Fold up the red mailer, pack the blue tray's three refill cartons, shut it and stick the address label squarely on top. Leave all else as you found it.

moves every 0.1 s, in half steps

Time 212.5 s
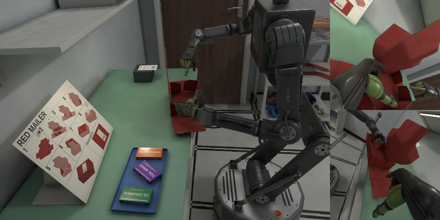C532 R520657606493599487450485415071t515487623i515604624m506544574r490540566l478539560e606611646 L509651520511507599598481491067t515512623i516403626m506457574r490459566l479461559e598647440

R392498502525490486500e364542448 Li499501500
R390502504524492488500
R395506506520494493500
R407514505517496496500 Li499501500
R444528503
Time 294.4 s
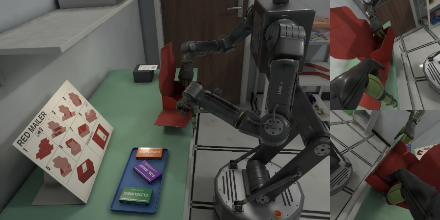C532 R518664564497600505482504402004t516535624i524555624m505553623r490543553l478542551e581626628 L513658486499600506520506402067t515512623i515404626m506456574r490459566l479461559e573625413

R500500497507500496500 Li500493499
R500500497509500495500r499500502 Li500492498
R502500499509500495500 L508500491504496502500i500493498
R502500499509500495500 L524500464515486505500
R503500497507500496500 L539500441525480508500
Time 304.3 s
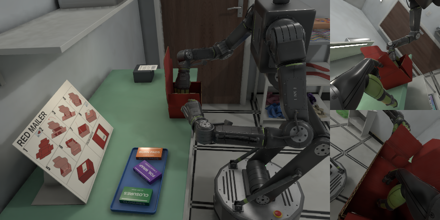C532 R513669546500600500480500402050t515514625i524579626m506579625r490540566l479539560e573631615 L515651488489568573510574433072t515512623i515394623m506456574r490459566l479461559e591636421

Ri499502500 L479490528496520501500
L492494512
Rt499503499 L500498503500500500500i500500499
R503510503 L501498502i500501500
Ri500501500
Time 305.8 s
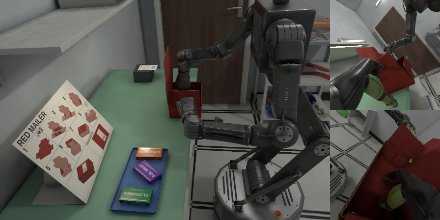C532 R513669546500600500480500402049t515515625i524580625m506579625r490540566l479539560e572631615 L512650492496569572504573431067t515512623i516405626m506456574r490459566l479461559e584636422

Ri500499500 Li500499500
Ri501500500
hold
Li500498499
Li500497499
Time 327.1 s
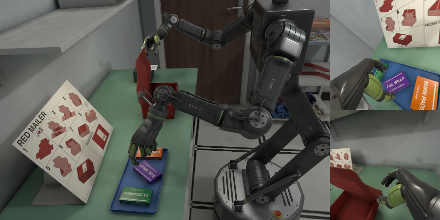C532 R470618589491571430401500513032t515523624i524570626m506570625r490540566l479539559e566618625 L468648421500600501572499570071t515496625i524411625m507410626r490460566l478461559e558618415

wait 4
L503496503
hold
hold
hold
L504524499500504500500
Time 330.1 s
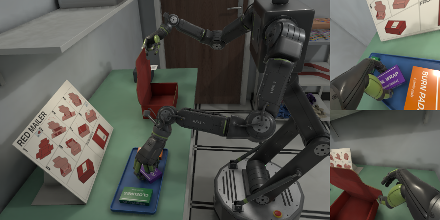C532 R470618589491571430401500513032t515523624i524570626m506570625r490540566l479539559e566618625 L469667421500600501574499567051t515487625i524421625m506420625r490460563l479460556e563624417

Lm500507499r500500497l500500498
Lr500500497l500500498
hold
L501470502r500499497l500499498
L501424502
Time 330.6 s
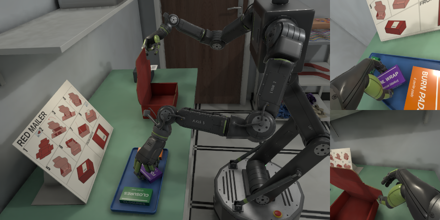C532 R470618589491571430401500513032t515523624i524570626m506570625r490540566l479539559e566618625 L469665421500600501574499567051t515487625i524422625m507421625r490460558l479460553e563623417

L507398523500508500500e484470482
L518408561500520500500r499499499l500499499
L524432593500528500500
L525450607500532500500
L526464614500534500500r500498499
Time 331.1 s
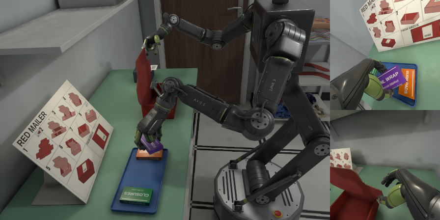C532 R470618589491571430401500513032t515523624i524570626m506570625r490540566l479539559e566618625 L474645438500600500585500552051t515488625i524422625m507421625r490458556l478458551e560620415

L525474616500534500500
L522480618502532499500
L519484618502530499500
L516486618501528502500e464512547
L516488620501526502500e462510554
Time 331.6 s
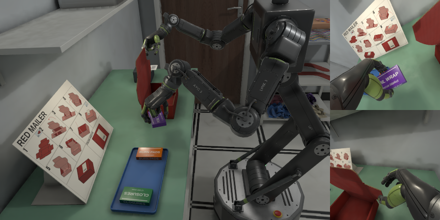C532 R470618589491571430401500513032t515523624i524570626m506570625r490540566l479539559e566618625 L479640469500600500597500525051t515488625i524422625m507421625r490457556l478458551e552623425

L516490620502526499500
L514490619502524499500
L510492620500524500500
L506494618500522500500
L503496618501520502500
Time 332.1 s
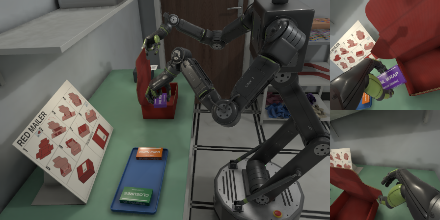C532 R470618589491571430401500513032t515523624i524570626m506570625r490540566l479539559e566618625 L481639502501600500600499503051t515488625i524422625m507421625r490457556l478458551e542626444

L502500619503518500500
L499508616503516500500e474494580
L498516615501516502500e471484571
L496538600501512502500e478484555
L497570574e498500544
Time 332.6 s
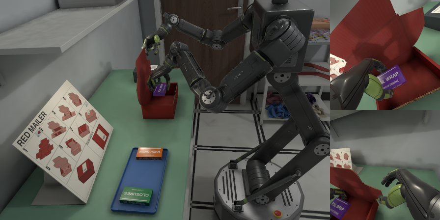C532 R470618589491571430401500513032t515523624i524570626m506570625r490540566l479539559e566618625 L481643533500600500599500488051t515488625i524422625m507421625r490457556l478458551e535623464

L498586544
L501584517
L503568500
L503552495500500500500
L502538496
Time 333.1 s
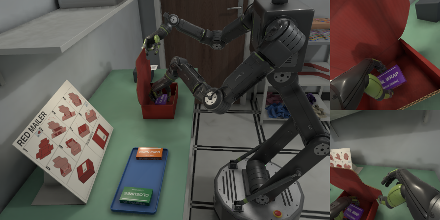C532 R470618589491571430401500513032t515523624i524570626m506570625r490540566l479539559e567618625 L480662539500600501599500488051t515488625i524422625m507421625r490457556l478458551e539628468

L500526497
L502516496
L503506497
hold
hold
hold
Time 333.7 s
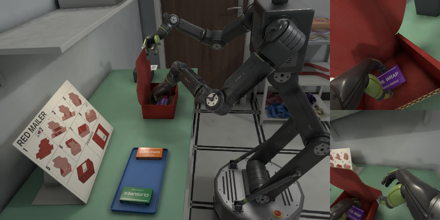C532 R470618589491571430401500513032t515523624i524570626m506570625r490540566l479539559e567618625 L480667539501600500599500488051t515488625i524422625m507421625r490457556l478458551e541630468

hold
L500496497
L500496494
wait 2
L502498499
hold
Lt500494500i499503500m500503500
Lt501500500i500501500m500501500
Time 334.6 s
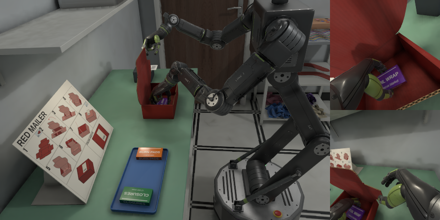C532 R470618589491571430401500513032t515523624i524570626m506570625r490540566l479539559e567618625 L480667539501600500599500488052t515488625i524422625m507421626r490457556l478458551e541630468

Lt500502500i500498500m500498500
Lt500504500i500496500m500496500
Lt500509500i500488500m500489500r500501502l500501501
Lt500507500i500490500m500491500r500502505l500500503
Lt500503500r500501504l500501504
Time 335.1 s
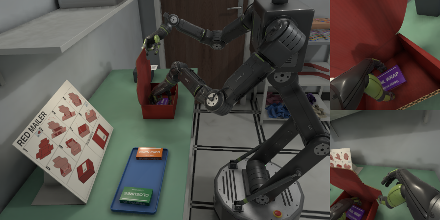C532 R470618589491571430401500513032t515523624i524570626m506570625r490540566l479539559e567618625 L480667539501600501599500488071t515497625i524410626m507410626r490458559l478459553e541630468

Li500499500r500502506
Ll501502504
Lr500501504
L502472499l501501503
L502424496r500500502
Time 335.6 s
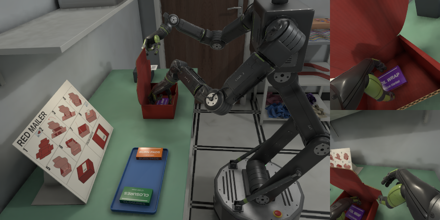C532 R470618589491571430401500513032t515523624i524570626m506570625r490540566l479539559e567618625 L480665539501600500599500488071t515496625i524410626m507410626r490460565l479461558e540629468

L503394479e470470483
L509400448l500500501e475472458
L510424416500498500500
L510450394500496500500
L508470380499490498500
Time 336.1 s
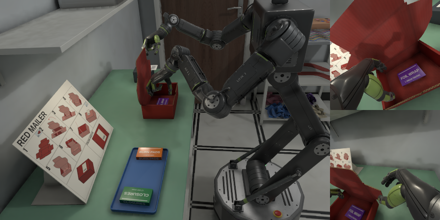C532 R470618589491571430401500513032t515523624i524570626m506570625r490540566l479539559e566618625 L482643520500600501599500490071t515496625i524410626m507410626r490460566l479461560e537624455

L506484380499484498500
L503490380500478500500
L503494380500476500500e534490419
L500496377499474498500e535486421
L497498379499474498500e536484428
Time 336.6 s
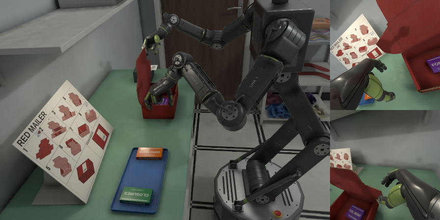C532 R470618589490571430401500513032t515523624i524570626m506570625r490540566l479539559e567618625 L482641487500600501599500511071t515496625i524410626m507410626r490460566l479461560e545623433

L494500382500472500500
L491500382500468500500
L490500380499466498500
L486502381499464498500
L483502381500460500500
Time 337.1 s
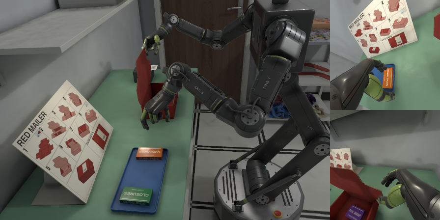C532 R470618589491571430401500513032t515523624i524570626m506570625r490540566l479539559e566618625 L478642456501600501591499541071t515496625i524410626m507410626r490460566l479461560e555618417

L480504381500456500500
L478504382498454501500e507482481
L475504384497452500500e498484488
L472506387497450500500e489488499
L471510388500448500500
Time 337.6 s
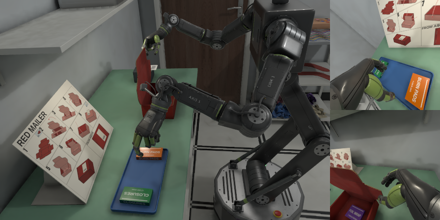C532 R470618589490571430401500513032t515523624i524570626m506570625r490540566l479539559e566618625 L471644424501600501564499577071t515496625i524410626m507410626r490460566l479461560e557614413

L468510388500446500500
L468512391498444501500
L471512404497448500500
L476510426497460500500
L482506447498472501500
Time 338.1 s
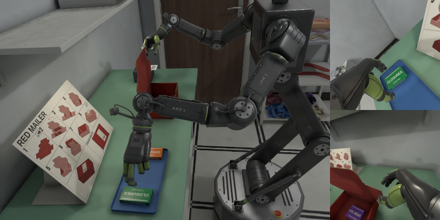C532 R469618589491571430401500513032t515523624i524570626m506570625r490540566l479539559e566618625 L463647398501600501525498597071t515496625i524410626m507410626r490460566l479461560e547611419

L487504463498480501500
L492500481498488501500
L498498494
hold
hold
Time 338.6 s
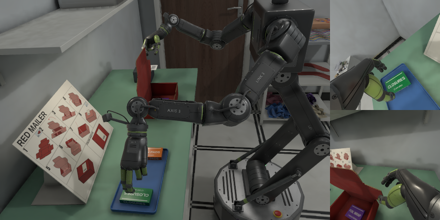C532 R470618589491571430401500513032t515523624i524570626m506570625r490540566l479539559e567618625 L461648394500600501518499598071t515496625i524410626m507410626r490460566l479461560e543609421

hold
hold
L504496505
hold
hold
hold
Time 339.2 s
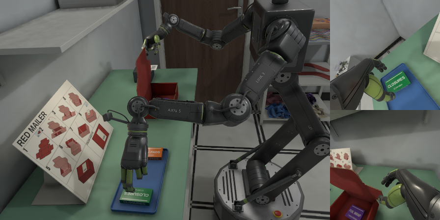C532 R470618589491571430401500513032t515523624i524570626m506570625r490540566l479539559e567618625 L461648395500600501518499598071t515496625i524410626m507410626r490460566l479461560e543609421

L503522503
L503548503497500500500
L503560503
L504556502
L504546502
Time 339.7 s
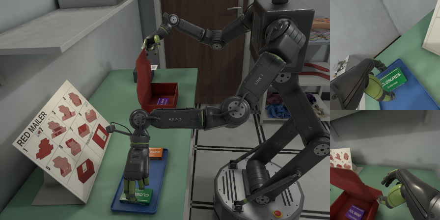C532 R469618589491571430401500513032t515523624i524570626m506570625r490540566l479539559e567618625 L462661395500600500518500598071t515496625i524410626m507410626r490460566l479461560e544613424

L504536502
L503524500
L501512502
L501504502
hold
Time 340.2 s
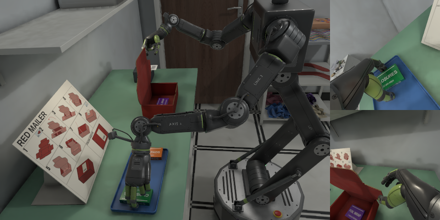C532 R470618589491571430401500513032t515523624i524570626m506570625r490540566l479539559e567618625 L461666395500600500518500598071t515496625i524410626m507410626r490460566l479461560e544615425

hold
hold
Lt500490500i500511500m500512500
hold
Lt500491500i500510500m500512500
Lt500492500i500505500
